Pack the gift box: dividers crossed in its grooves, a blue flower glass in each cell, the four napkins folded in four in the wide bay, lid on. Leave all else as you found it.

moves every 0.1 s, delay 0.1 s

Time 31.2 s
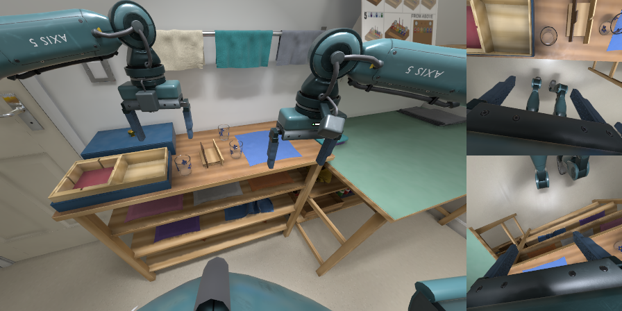C539 R539565316500600500400500491109e608521290 L460557331500600500600500509110e403514283 E495539

hold
E492499
E470495
E439491
E405486
E377481
E357478
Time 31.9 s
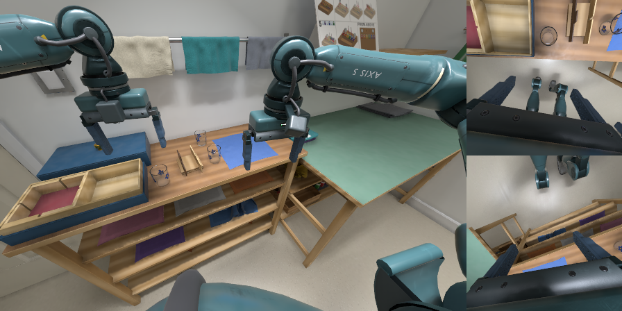C537 R519566321500600500404500471109e593522311 L439558320500600500596500529110e393515262 E483537

E349477
E353478
E369480
E395484
E429489
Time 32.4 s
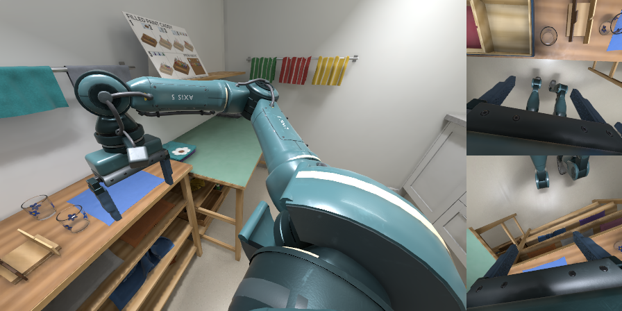C530 R448569306500600500451500413109e508525349 L390561250500600500549500587110e398518176 E439530

hold
hold
hold
hold
hold
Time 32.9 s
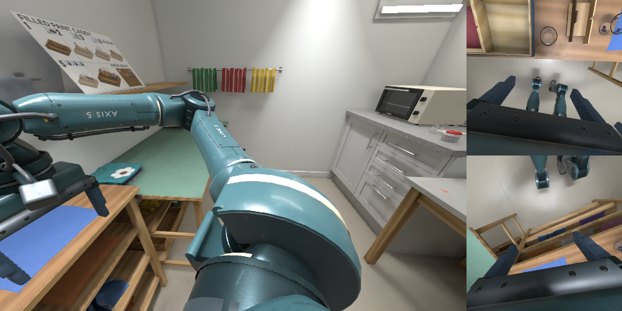C528 R429570290500600500474500404109e478526347 L388562222500600500526500596110e413519152 E425528

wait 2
E504500
E518500
E539500
E564500
E589500
E612500
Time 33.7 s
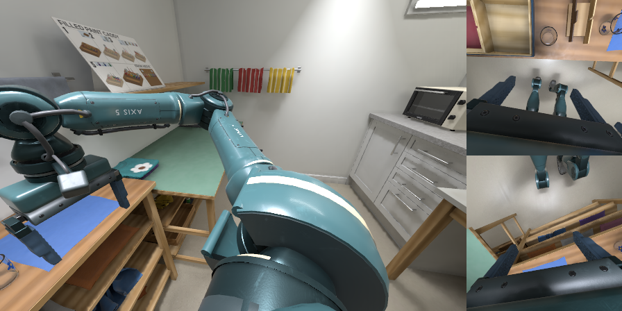C528 R439570299500600500461500408109e494526349 L388562237500600500539500592110e405519164 E433528

E633500
E651500
E665500
E675500
E680500
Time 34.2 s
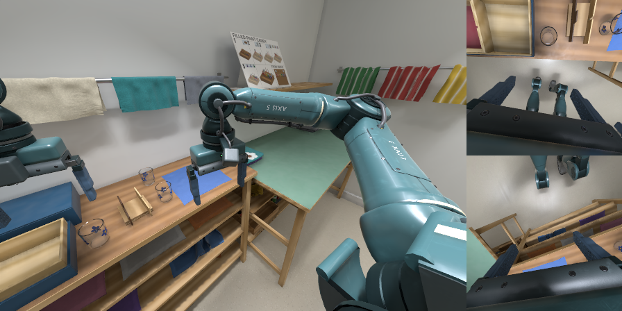C528 R503570323500600500410500455109e577526324 L424562308500600500589500545110e389519242 E473528

E681500
E677500
E670500
E658500
E641500
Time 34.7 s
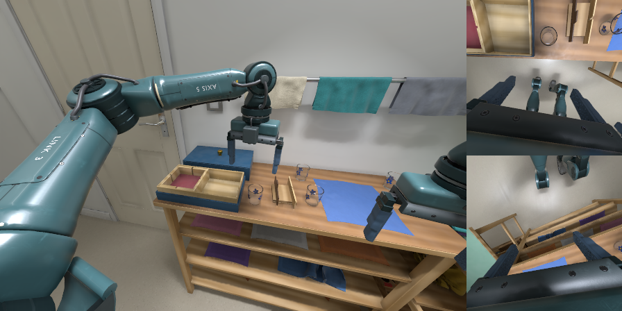C528 R583570280500600500412500548109e627526220 L525562336500600500588500452110e451519328 E528528

E622500
E599500
E574500
E547500
hold
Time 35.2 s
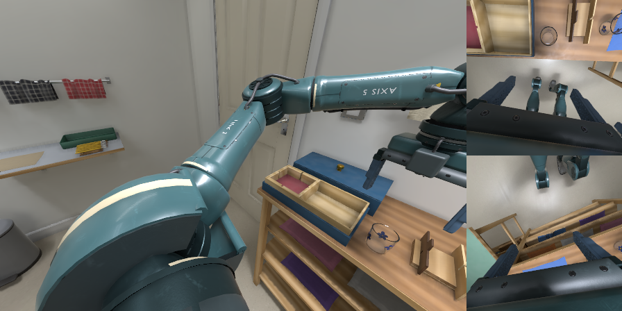C528 R600570221500600500458500591109e599526147 L588562300500600500542500409110e523519337 E565528

hold
hold
hold
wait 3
E491503
E467510
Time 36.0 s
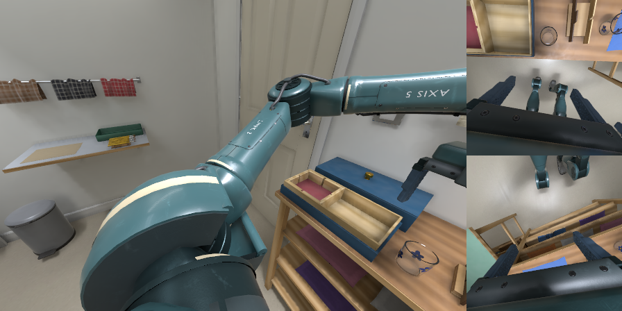C528 R599570213500600500466500594109e592526139 L594562293500600500534500406110e532519335 E570528

E433520
E400529
E378535
E371537
E381535
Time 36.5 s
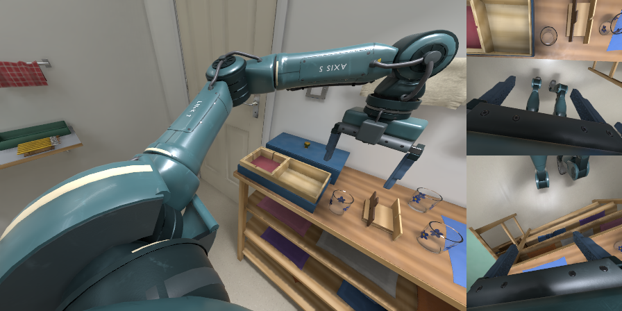C534 R597567248500600500435500576109e617523176 L564559321500600500565500424110e492516339 E549534

E406528
E442517
hold
hold
hold
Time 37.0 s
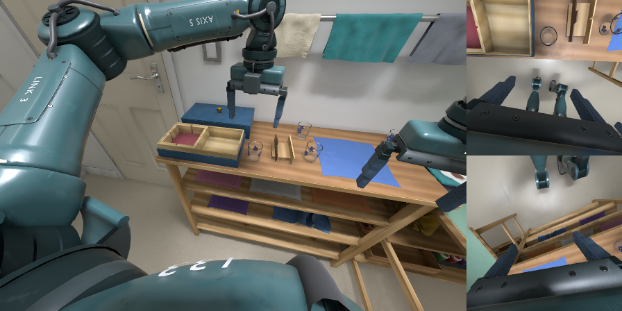C542 R577564289500600500408500539109e626520233 L514556339500600500592500461110e441512323 E523542

hold
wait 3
B503497501
B509493504
B516487507
B522482510
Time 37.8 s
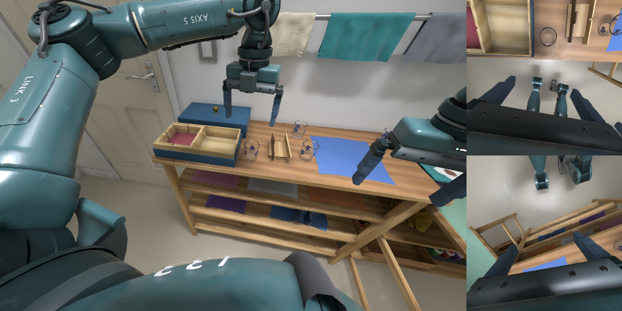C542 R576563290500600501407500538109e627520235 L513555339500600500593500462110e441512323 E522542

B528477512
B533473515
B537470516
B541467518
B543465519
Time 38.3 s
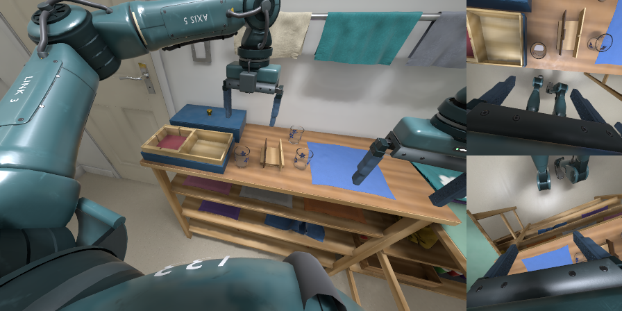C542 R576563290500600500407500538109e626520235 L513556339500600500593500462110e440512322 E522542

B544465519
B545464520
B545464520
B542466519
B540468517
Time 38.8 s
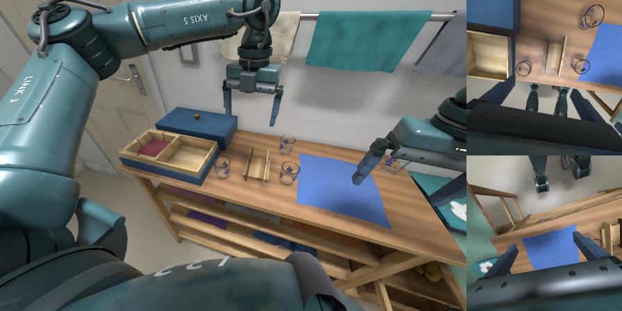C542 R576564290500600500407500538109e626520235 L513556339500600500593500462110e440512322 E522542

B536471516
B532474514
B527478512
B522482509
B515487507
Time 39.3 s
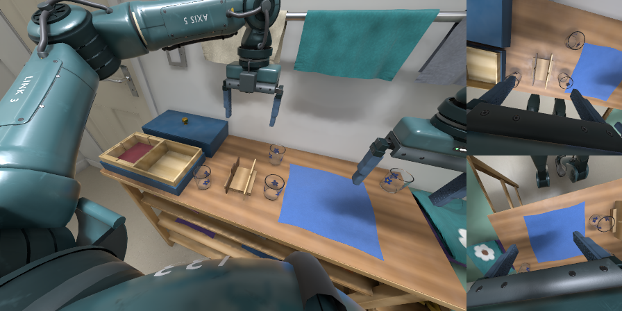C542 R576564290500600500407500538109e626520235 L513556339500600500593500462110e440512322 E522542

B508493504
hold
hold
hold
hold
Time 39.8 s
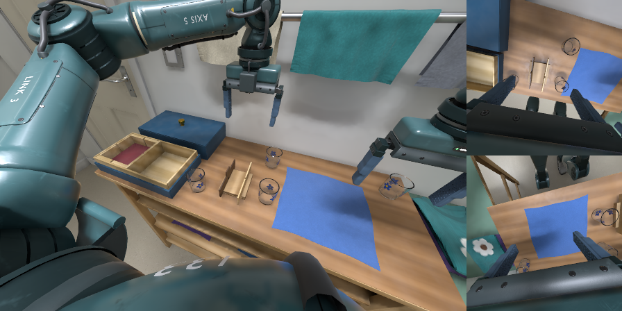C542 R576563290500600500407500538109e626520235 L513556339500600500593500462110e441512322 E522542

L500509497500500500490
L499519494500499500476
L499526493
L499529492500499500471
L499532491500498500500
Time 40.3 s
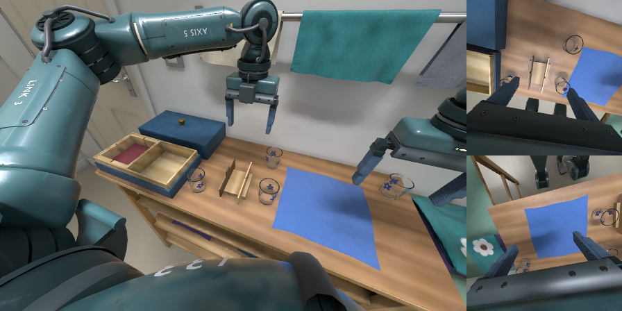C542 R576564290500600500407500538109e626520235 L513562337500600500593500463091e439515323 E522542

L499533490500498500474
L499533490
L499533490500499500479e498511503
L499532490e498508502
L499530491500498499485
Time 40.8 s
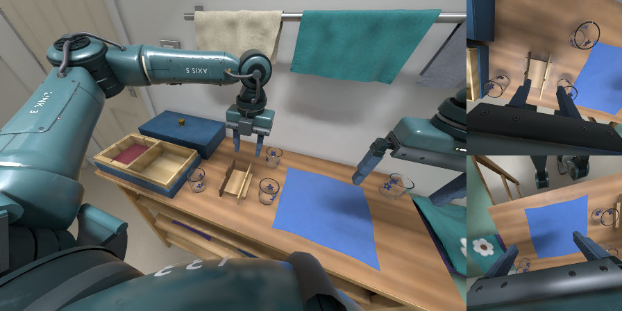C542 R576564290500600500407500538109e626520235 L512580332500600500594501465047e437522325 E522542

L499526492
L499522494
L499513496
hold
hold
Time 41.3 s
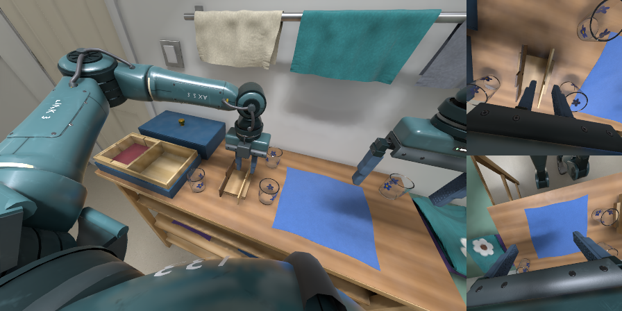C542 R576563290500600500407500538109e626520235 L512593328500600500594500467032e437527326 E522542

hold
L500506500500499500497
L500513500500499501495
L501518500
L501520499500500500497
L500521499
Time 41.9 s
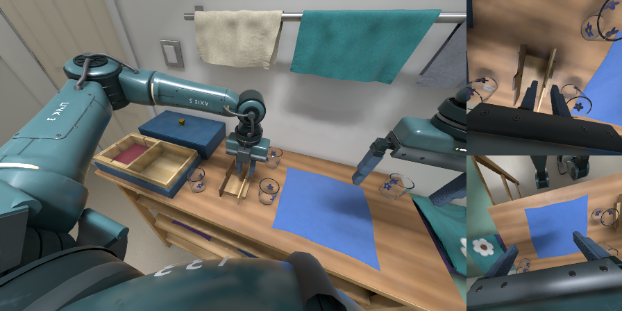C542 R576563290500600500407500538109e626520235 L512597328500600500595500468027e438529327 E522542

L500520499
L501518500
L501516500
L500509500
L499503500499500500497
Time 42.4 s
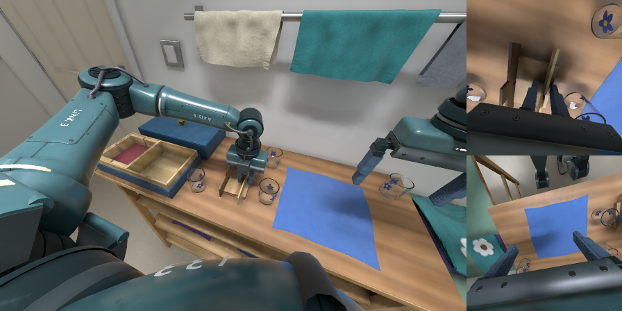C542 R576563290500600500407500538109e626520235 L512607328500600500595500468024e439534328 E522542

hold
hold
L500503499
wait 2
L500500499500500500497
L500497498500500500479
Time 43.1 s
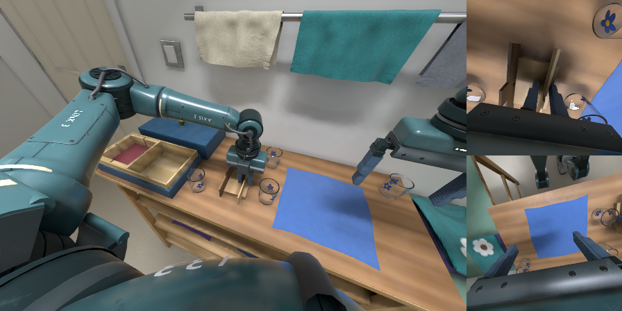C542 R576564290500600500407500538109e626520235 L512607328500600500595500468021e439534328 E522542

L500496498
hold
hold
hold
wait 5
L500491500
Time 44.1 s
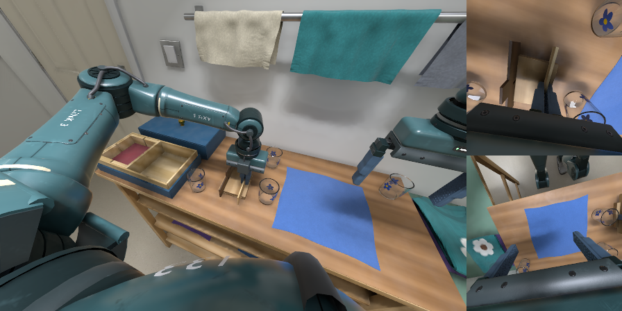C542 R576563290500600500407500538109e626520235 L512606328500600500595500468004e439533328 E522542

L500482500e499488498
L500476500
L499475500
L496474501
L494474503
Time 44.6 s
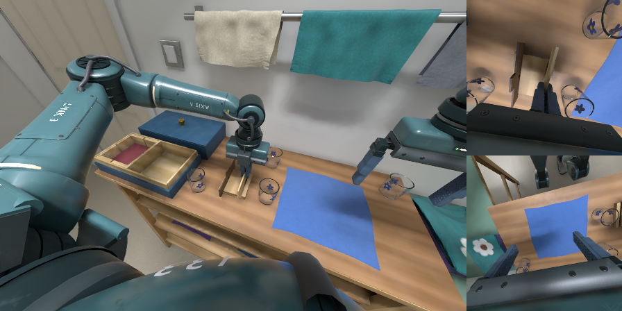C542 R576563290500600500407500538109e626520235 L512597328500600500595500468004e437528327 E522542

L492473503
L489473504
L484478504
L479485505
L473492507
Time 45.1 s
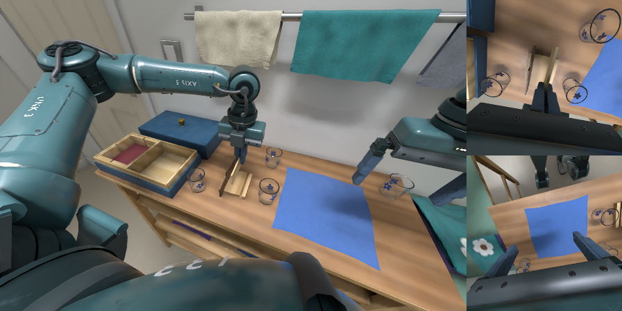C542 R576563290500600500407500538109e626520235 L506583329500600500595500468004e431523324 E522542

L468497509500501500500e471502490
L465499509e470503488
L464500509e471505487
L464500509e471507486
L463500509500501501500e470506484
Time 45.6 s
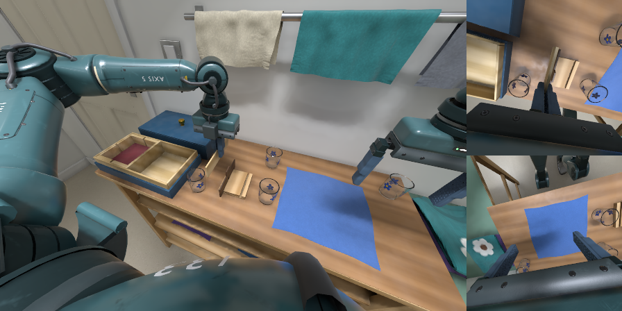C542 R576564290500600500407500538109e626520235 L489581334500600500594500467004e415525319 E522542

L462501509
L463501509
L463500509
L462499510500501500500
L462500510
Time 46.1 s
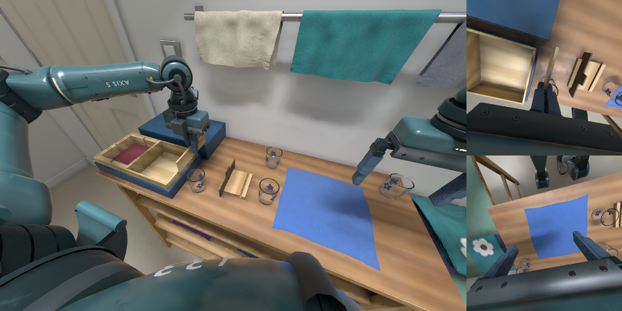C542 R576564290500600500407500538109e626520235 L470581339500600500594500466004e400530309 E522542

L462500510
L462500509
L464500509
L464500509500501501500
L464500509
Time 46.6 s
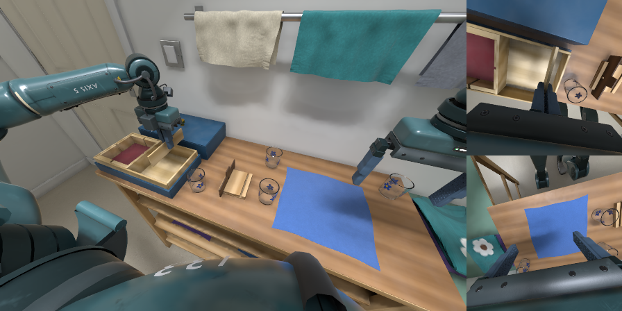C542 R576564290500600500407500538109e626520235 L449581344500600500594500465004e389536299 E522542

L464500509
L465501508500500500500
L467501508
L468500509500501500500
L469501510
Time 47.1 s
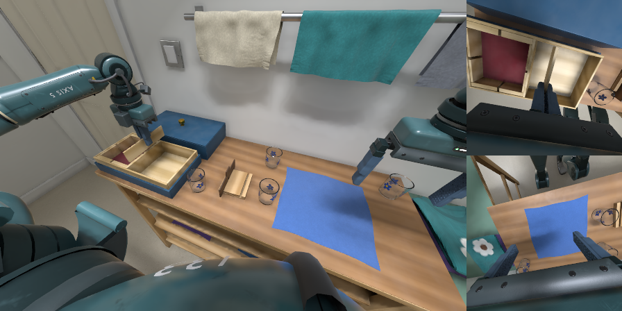C542 R576564290500600500407500538109e626520235 L430581348500600500593500464004e384540291 E522542

L471503510
L473505511
L475505511
L483503508
L492501504
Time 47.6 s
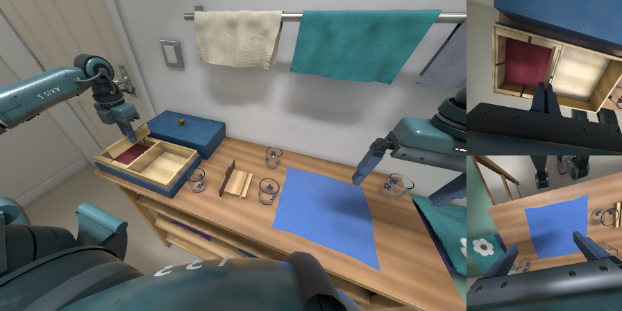C542 R576564290500600500407500538109e626520235 L415583354500600499593500463004e382541288 E522542

L498500502
hold
hold
hold
L501500499500499500500
L502500499 B500502500
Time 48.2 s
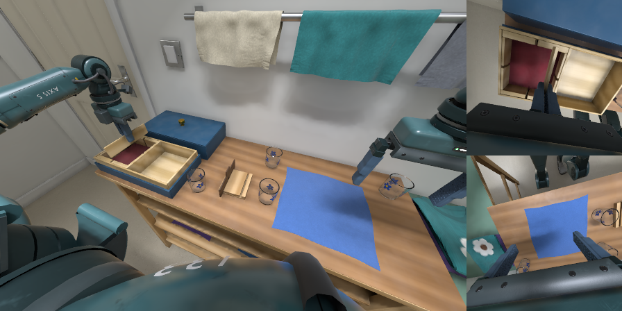C542 R576564290500600500407500538109e626520235 L413583355500600500593500463004e382541288 E522542

L504500498 B500505500
L506500498 B500507500
L508500497 B500509500
L511500496 B500511500
L512500495 B500513500
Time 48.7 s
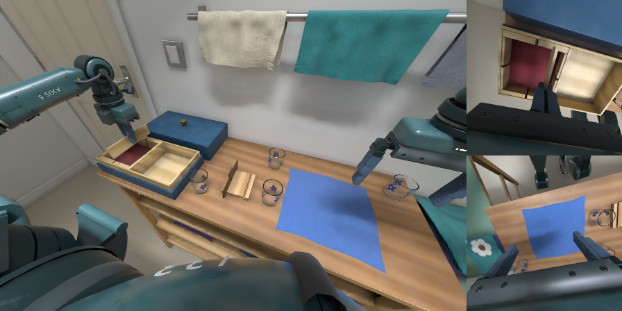C542 R576564290500600500407500538109e627520235 L416583354500600500593500464004e383541288 E522542

L513500495500500500500 B500514500
L514500495 B500515500
L514500494 B500515499
L514500494 B500515499
L514500495 B500515500
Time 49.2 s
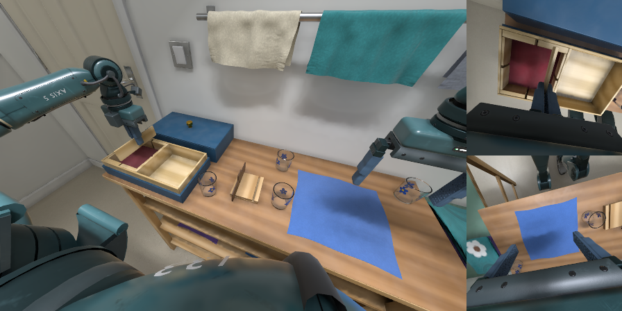C542 R576564290500600500407500538109e627520235 L423583351499600500593501464004e383541289 E522542

L513500495 B500515500
L512500495 B500513500
L511500495 B500512500
L510500496 B500510500
L507500497 B500508500
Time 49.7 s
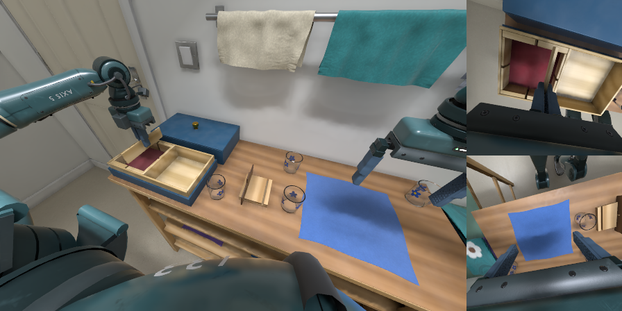C542 R576564290500600500407500538109e627520235 L430583348499600500593501464004e384540290 E522542

L504500498 B500505500
L503499499
hold
hold
hold
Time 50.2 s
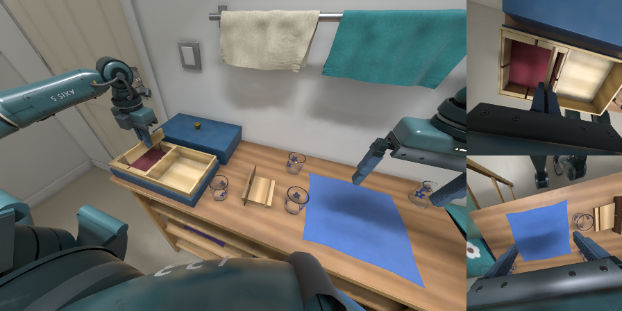C542 R576564290500600500407500538109e626520235 L432583348499600500593500464004e384540291 E522542

hold
L496503502
L492506504
L489508506
L488508506
L488509506
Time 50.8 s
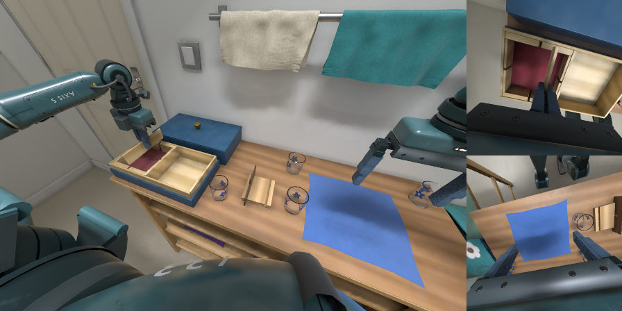C542 R576564290500600500407500538109e626520235 L429585349500600500593500464004e383541290 E522542

L489510505
L492510504500501500500
L495509503
L497505502
L499502501
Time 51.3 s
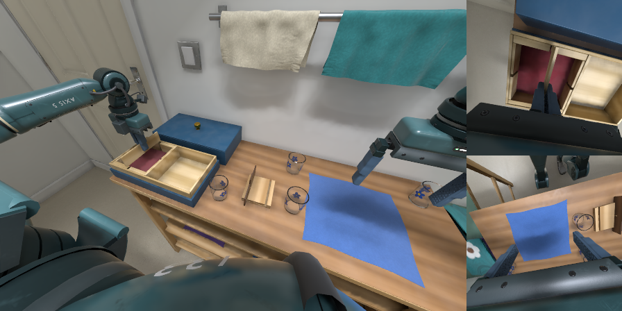C542 R576564290500600500407500538109e626520235 L424590352500600500593500463004e383542289 E522542

hold
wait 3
L501501500500501500500
L501503501
L500505501
L500505500
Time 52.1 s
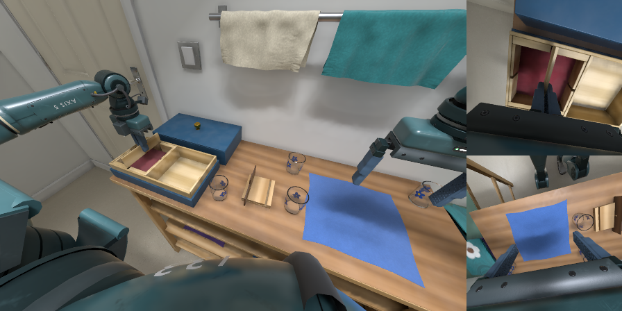C542 R576564290500600500407500538109e626520235 L424592352500600500593500462004e383542289 E522542

L500506500
L500506500
L500506500
L500506500
L500506499
